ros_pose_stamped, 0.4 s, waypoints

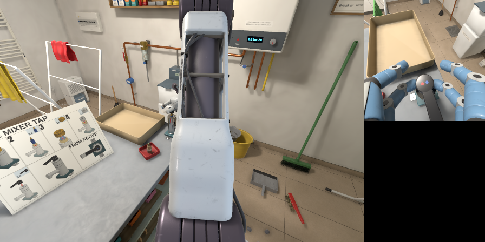R 623 -569 182, 71 -23 -67, -31 -95 0, 53, tips 19 -34 147, 18 35 147, -18 21 145, -18 -20 145. Camera 194 112 643, 38 -73 -57, -89 -46 0
pose: {position: {x: 0.6230, y: -0.5690, z: 0.1817}, orientation: {x: 0.902, y: -0.144, z: 0.403, w: 0.063}}
gripper: {position: 0.0531}
thumb: {thumb_x: 0.0188, thumb_y: -0.0345, thumb_z: 0.1469}
index: {index_x: 0.0184, index_y: 0.0346, index_z: 0.1467}
middle: {middle_x: -0.0184, middle_y: 0.0206, middle_z: 0.1445}
ring: {ring_x: -0.0184, ring_y: -0.0197, ring_z: 0.1446}

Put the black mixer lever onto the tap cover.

pose: {position: {x: 0.6227, y: -0.5708, z: 0.1799}, orientation: {x: 0.901, y: -0.145, z: 0.403, w: 0.064}}
gripper: {position: 0.0534}
thumb: {thumb_x: 0.0188, thumb_y: -0.0338, thumb_z: 0.1471}
index: {index_x: 0.0184, index_y: 0.0349, index_z: 0.1468}
middle: {middle_x: -0.0184, middle_y: 0.0044, middle_z: 0.1380}
ring: {ring_x: -0.0184, ring_y: -0.0035, ring_z: 0.1382}
